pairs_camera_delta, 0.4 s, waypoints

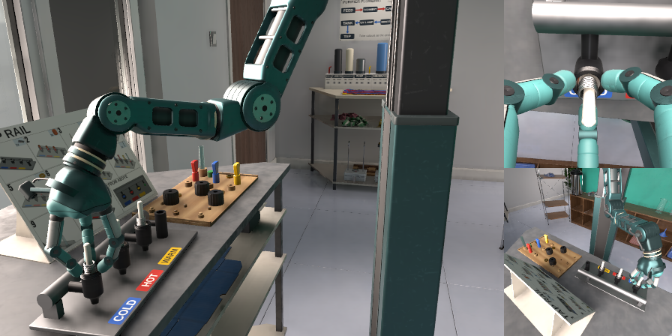R -264 153 708, 2 96 28, 66 -22 72, 28, tips 0 -22 153, 19 11 152, -19 11 152. Base. Camera 439, -3 -96 -29

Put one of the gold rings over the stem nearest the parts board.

position x=-1 y=-20 z=-6 grip=+3 thumb thumb_x=+0 thumb_y=-2 thumb_z=+0 index index_x=+1 index_y=+1 index_z=+0 middle middle_x=-1 middle_y=+1 middle_z=+0 | base forward=+0 left=+0 turn_left=+0.0
